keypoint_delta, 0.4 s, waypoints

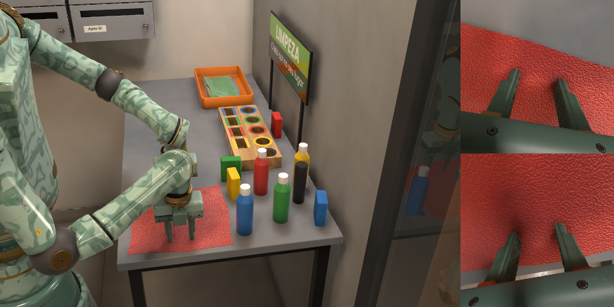R -122 749 842, -1 100 8, 98 -1 17, 41. L -147 749 1009, -2 100 8, 98 0 19, 42. Base. Camera 763, 0 52 85, 100 0 0

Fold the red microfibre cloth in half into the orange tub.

R500503500509501503490501500 L499503500492501499511501502 B500500500
